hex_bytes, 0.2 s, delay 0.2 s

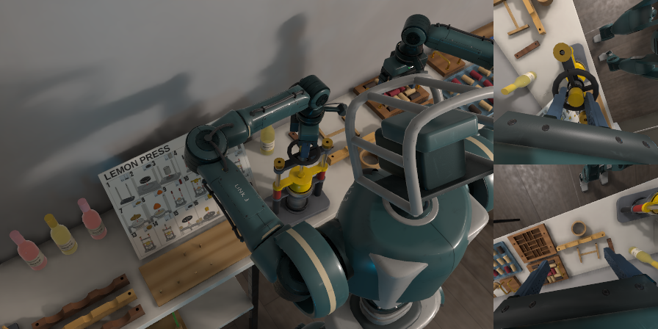R 412 990 967, 0 100 0, -90 0 -44, 102. L 144 1019 788, -1 100 0, -7 0 -100, 34. Base. Camera 1321, -1 81 58, 100 1 0

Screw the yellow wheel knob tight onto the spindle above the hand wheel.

8008008008008008001387F97FF7FF7F37FC7E0DF0800800800
